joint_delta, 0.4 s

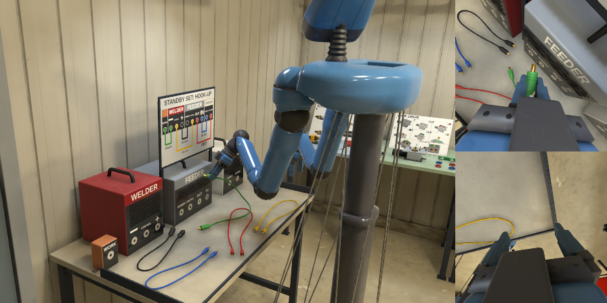R joints 42 12 103 0 -115 -42, 390 -492 981, 0 0 -100, 0 -100 0, 94. L joints -34 21 100 -37 -108 63, 550 51 1073, 42 41 -81, 70 -71 0, 20. Torso joints 785. Base. Camera -523 1405 1713, 56 -77 -29, -80 -60 3

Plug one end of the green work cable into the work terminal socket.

R500500501500500500500 L430541629429471297480 B500500500
